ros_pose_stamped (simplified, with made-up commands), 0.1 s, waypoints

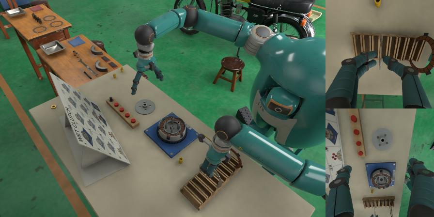R 524 -378 203, -1 -1 -100, -98 -19 1, 126, tips 0 -75 146, 12 74 147, -12 74 147. L 497 62 117, 0 -1 -100, -98 -19 0, 13, tips 0 16 146, 12 -15 147, -12 -15 147. Base. Camera 863 310 848, -36 -59 -72, -86 51 1
right_pose: {position: {x: 0.5241, y: -0.3776, z: 0.2026}, orientation: {x: 0.771, y: -0.637, z: -0.001, w: 0.009}}
right_gripper: {position: 0.1261}
right_thumb: {thumb_x: 0.0000, thumb_y: -0.0749, thumb_z: 0.1456}
right_index: {index_x: 0.0115, index_y: 0.0737, index_z: 0.1467}
right_middle: {middle_x: -0.0115, middle_y: 0.0737, middle_z: 0.1467}
left_pose: {position: {x: 0.4972, y: 0.0617, z: 0.1171}, orientation: {x: 0.771, y: -0.637, z: 0.004, w: 0.004}}
left_gripper: {position: 0.0134}
left_thumb: {thumb_x: 0.0000, thumb_y: 0.0157, thumb_z: 0.1457}
left_index: {index_x: 0.0115, index_y: -0.0147, index_z: 0.1466}
left_middle: {middle_x: -0.0115, middle_y: -0.0148, middle_z: 0.1465}
base: {forward: 0.0000, left: 0.0000, turn_left: 0.000}

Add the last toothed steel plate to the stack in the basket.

right_pose: {position: {x: 0.5242, y: -0.3776, z: 0.2024}, orientation: {x: 0.767, y: -0.641, z: -0.002, w: 0.007}}
right_index: {index_x: 0.0115, index_y: 0.0736, index_z: 0.1468}
left_pose: {position: {x: 0.4974, y: 0.0617, z: 0.1177}, orientation: {x: 0.772, y: -0.636, z: 0.006, w: -0.002}}
left_gripper: {position: 0.0083}
left_thumb: {thumb_x: 0.0000, thumb_y: 0.0107, thumb_z: 0.1457}
left_index: {index_x: 0.0115, index_y: -0.0107, index_z: 0.1466}
left_middle: {middle_x: -0.0115, middle_y: -0.0108, middle_z: 0.1465}
base: {forward: 0.0000, left: 0.0002, turn_left: 0.000}
